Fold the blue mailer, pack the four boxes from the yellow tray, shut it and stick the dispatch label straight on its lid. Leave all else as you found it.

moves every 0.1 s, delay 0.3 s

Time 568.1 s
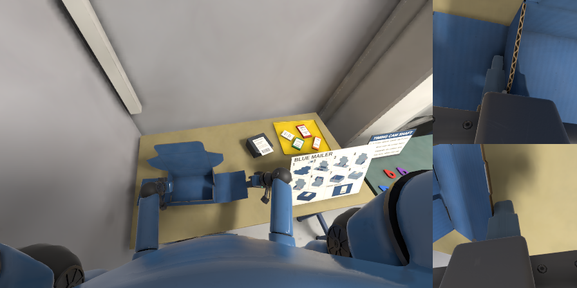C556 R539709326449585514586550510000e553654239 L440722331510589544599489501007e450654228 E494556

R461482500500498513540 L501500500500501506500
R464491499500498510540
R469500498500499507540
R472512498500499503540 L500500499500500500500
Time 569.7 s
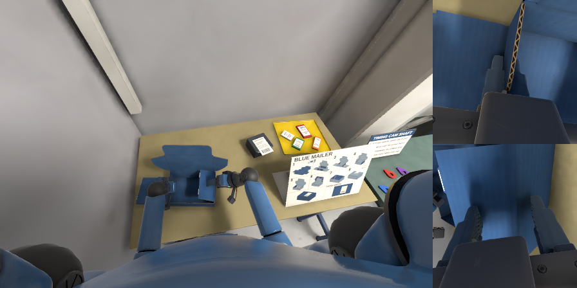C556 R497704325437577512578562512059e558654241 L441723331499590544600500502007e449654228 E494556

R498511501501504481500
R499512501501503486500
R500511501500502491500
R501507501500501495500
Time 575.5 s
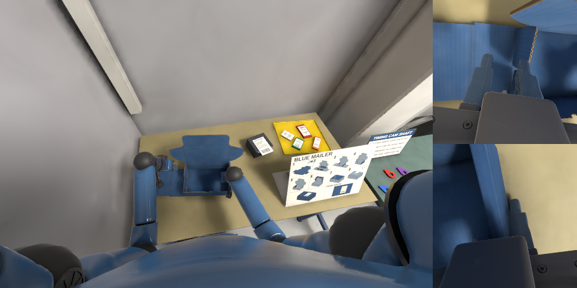C556 R525723345496595532600504502013e554655252 L446698346525592530597476495029e445654252 E494556

R503500503502500505500 L461528495494502492500
L473528495495502493500
L486522496497501495500
L495510498
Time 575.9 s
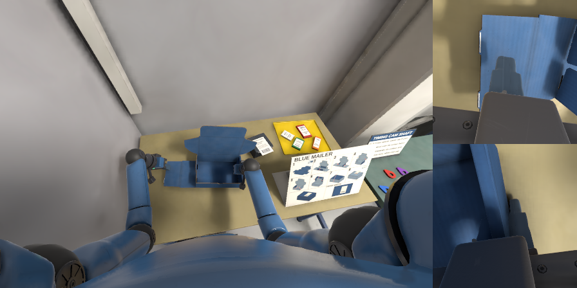C556 R534723352488594532599513502013e554655255 L433710349538590521593463494000e438651263 E494556

hold
hold
hold
L511502501499500499500
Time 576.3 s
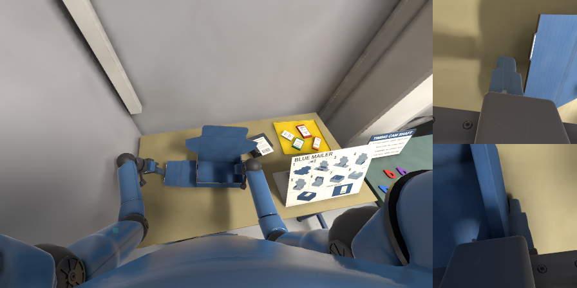C556 R535723352487594532599513502013e555655255 L428718347544588517590456494000e435650266 E494556

L521502502499500497500
L519489501499501496500
L513473501500501495500
R498500501502500499500 L516467500500501494500
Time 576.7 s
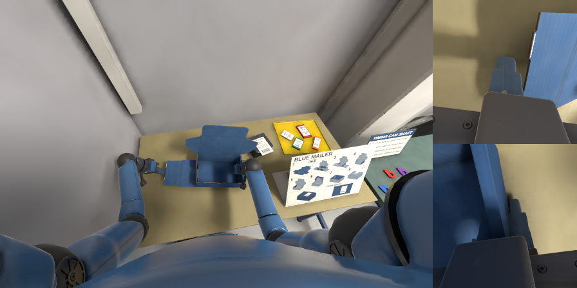C556 R535723352487594533599513502013e554655255 L431718348545588516589455495000e436650266 E494556

R498500501502499496500 L521469499500501493500
R498500501502499495500 L528470500500502491500
R498501501502499495500 L533472501500503489500
R498501501502499495500 L537476502500503487500
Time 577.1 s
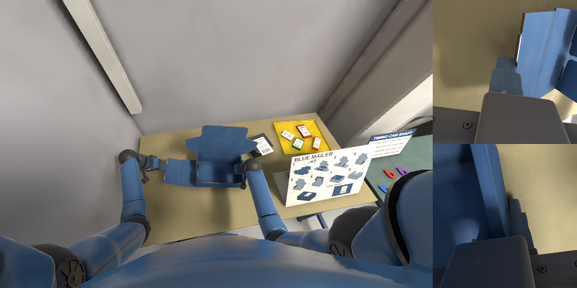C556 R535723352490594533599510502013e554655255 L437707348551584516586449494000e438650265 E494556

R498501501502499495500 L539482501501502487540
R498501501502499497500 L537491500501501489540
L532501499500501493540
L529513499500501497540
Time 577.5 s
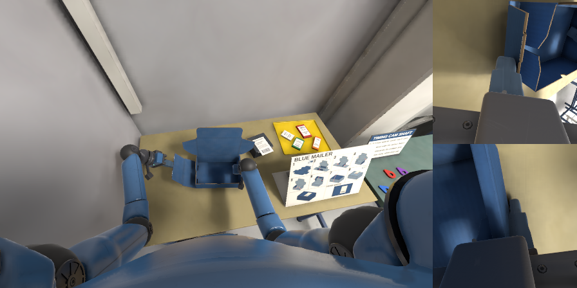C556 R535723352498595533600501502013e554655256 L451696348565575514576436491000e439651264 E494556

L527522500500500499540
L524523501500500501500
L521517501
L518509500
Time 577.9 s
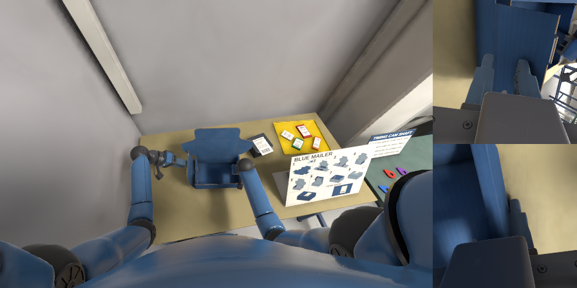C556 R534723352499595533600500503013e553655256 L465698348571569514570430490042e442652263 E494556

L515504500500500501500
L514500500500499503500
L514500501500499506500
L511504500499498513500
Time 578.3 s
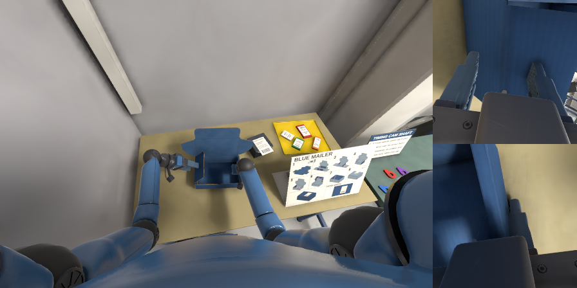C556 R534723352499595532600500503013e554655256 L474704348571570514571430490060e444652262 E494556

L507506500499496521500
L505507501500496524500
L504507501500496523500
L502509501500496521500
